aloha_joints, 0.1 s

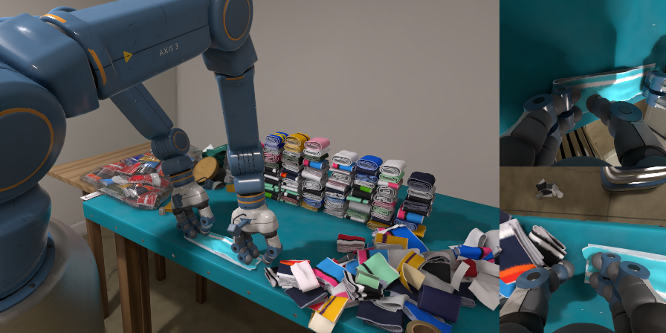R joints -4 65 -16 91 -37 29 -55, 500 -228 787, -2 -21 -98, 8 97 -21, 19, tips 0 -22 116, 15 20 117, -15 20 117. L joints -6 76 1 77 8 29 85, 522 -50 785, -4 -42 -91, -8 -90 42, 5, tips 0 16 116, 15 -12 116, -15 -12 116. Torso joints 225. Camera -112 -516 1231, 83 44 -33, 48 -88 5
[-0.113, 1.328, 0.024, 1.338, 0.138, 0.505, 1.488, 0.04, 0.000, 0.016, 0.116, 0.015, -0.012, 0.116, -0.015, -0.012, 0.116, -0.076, 1.136, -0.287, 1.590, -0.646, 0.512, -0.953, 0.17, 0.000, -0.022, 0.116, 0.015, 0.020, 0.117, -0.015, 0.020, 0.117, 0.225]

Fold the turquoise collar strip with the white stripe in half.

[-0.115, 1.326, 0.022, 1.335, 0.138, 0.511, 1.491, 0.09, 0.000, 0.016, 0.116, 0.015, -0.017, 0.119, -0.015, -0.017, 0.119, -0.076, 1.140, -0.289, 1.587, -0.646, 0.518, -0.953, 0.26, 0.000, -0.027, 0.116, 0.016, 0.029, 0.118, -0.015, 0.030, 0.119, 0.224]
